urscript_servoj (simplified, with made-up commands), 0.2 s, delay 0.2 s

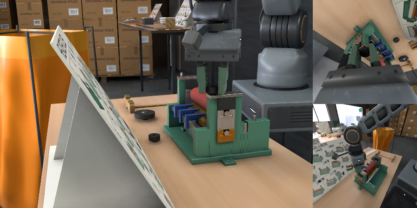R joints -54 28 94 0 58 -16, 347 390 150, 0 0 -100, 94 -35 0, 25. Torso joints 462. Base. Camera 490 1069 297, -5 -97 -25, -100 6 -3
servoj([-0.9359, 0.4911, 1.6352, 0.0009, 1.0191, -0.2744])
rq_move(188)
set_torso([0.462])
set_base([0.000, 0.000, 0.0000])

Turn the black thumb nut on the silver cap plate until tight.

servoj([-0.9391, 0.4894, 1.6385, -0.0059, 1.0139, 0.5975])
rq_move(218)
